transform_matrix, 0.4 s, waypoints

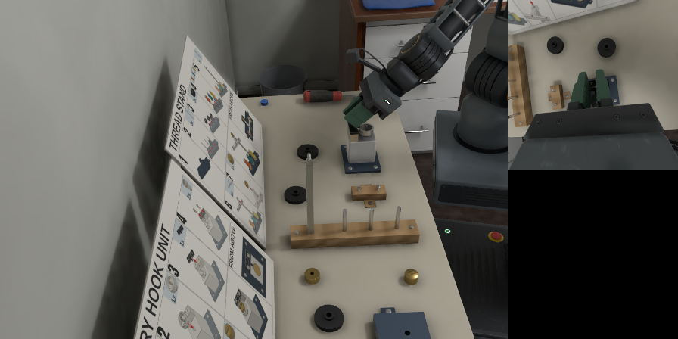R 375 239 121, 68 17 -71, 24 -97 -1, 13. Base. Camera 289 1244 807, 24 -74 -63, -97 -24 -8
matrix: 0.691 0.236 0.683 0.375 0.160 -0.972 0.174 0.239 0.705 -0.011 -0.709 0.121; gripper: 0.013
base: 0.000 0.000 0.000

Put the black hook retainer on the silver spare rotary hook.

matrix: 0.689 0.238 0.684 0.377 0.163 -0.971 0.174 0.241 0.706 -0.009 -0.708 0.119; gripper: 0.000
